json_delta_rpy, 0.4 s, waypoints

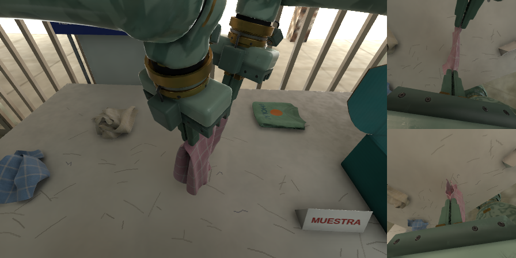R 534 -43 213, -11 19 -98, -59 -80 -9, 2. L 440 21 212, 23 -6 -97, -59 -80 -9, 3. Base. Head 3 42. Camera 220 4 426, 74 4 -67, 5 -100 0

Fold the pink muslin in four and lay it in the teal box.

{"right": {"position": {"x": -12.5, "y": -24.1, "z": 26.5}, "rotation": {"roll": 2.1, "pitch": -1.2, "yaw": -12.4}, "grip": 0.00}, "left": {"position": {"x": 5.0, "y": -5.1, "z": 26.5}, "rotation": {"roll": 2.1, "pitch": -1.4, "yaw": -12.3}, "grip": 0.00}, "base": {"forward": 0.0, "left": 0.1, "turn_left": 0.0}}
